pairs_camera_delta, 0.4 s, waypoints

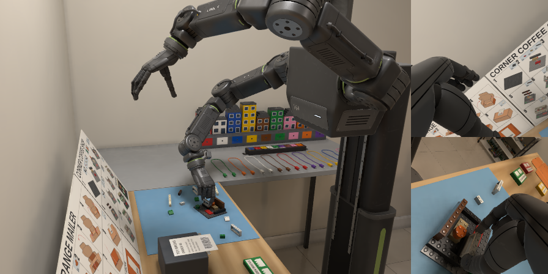R 5 223 1262, -2 96 28, 55 24 -80, 20, tips 12 17 104, 12 61 105, 5 38 53, -9 35 47, -18 35 43. L -131 -110 927, -1 96 29, 96 -7 27, 81, tips 13 10 103, 18 -89 104, 3 -90 105, -11 -90 102, -24 -88 86. Base. Camera 1412, 1 -96 -29

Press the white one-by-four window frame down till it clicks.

R: position x=+0 y=-15 z=-5 rotation rx=+0.5 ry=+0.0 rz=-0.1 grip=+7 thumb thumb_x=+0 thumb_y=-5 thumb_z=+0 index index_x=+0 index_y=+5 index_z=+0 middle middle_x=+0 middle_y=-1 middle_z=+6 ring ring_x=+0 ring_y=-1 ring_z=+6 little little_x=+0 little_y=-1 little_z=+3 | L: position x=+0 y=-1 z=+0 | base forward=+0 left=+0 turn_left=+0.0
